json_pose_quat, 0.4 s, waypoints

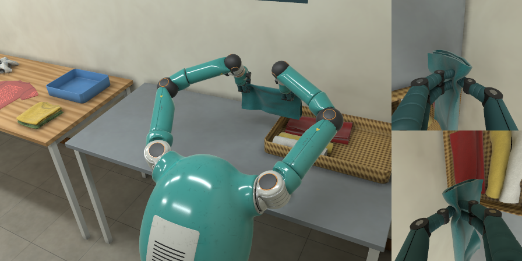R 675 -97 254, 62 0 -79, -79 0 -62, 3, tips 0 -10 144, 12 9 144, -12 10 145. L 676 111 257, 62 0 -78, 78 0 62, 2, tips 0 8 143, 12 -11 145, -12 -11 145. Base. Camera -837 -577 1153, 69 46 -56, 50 -86 -10
{"right": {"position": [0.675, -0.097, 0.254], "rotation": [0.232, -0.668, 0.669, -0.229], "gripper": 0.003, "thumb": [0.000, -0.010, 0.144], "index": [0.012, 0.009, 0.144], "middle": [-0.012, 0.010, 0.145]}, "left": {"position": [0.676, 0.111, 0.257], "rotation": [0.234, 0.667, 0.668, 0.233], "gripper": 0.002, "thumb": [0.000, 0.008, 0.143], "index": [0.012, -0.011, 0.145], "middle": [-0.012, -0.011, 0.145]}, "base": [0.000, 0.000, 0.000]}

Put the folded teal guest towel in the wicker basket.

{"right": {"position": [0.674, -0.098, 0.254], "rotation": [0.231, -0.669, 0.669, -0.229], "gripper": 0.000, "thumb": [0.000, 0.010, 0.133], "index": [0.012, -0.004, 0.139], "middle": [-0.012, -0.003, 0.139]}, "left": {"position": [0.676, 0.111, 0.256], "rotation": [0.232, 0.668, 0.669, 0.231], "gripper": 0.000, "thumb": [0.000, -0.010, 0.133], "index": [0.012, 0.004, 0.138], "middle": [-0.012, 0.005, 0.138]}, "base": [0.007, -0.066, -0.002]}
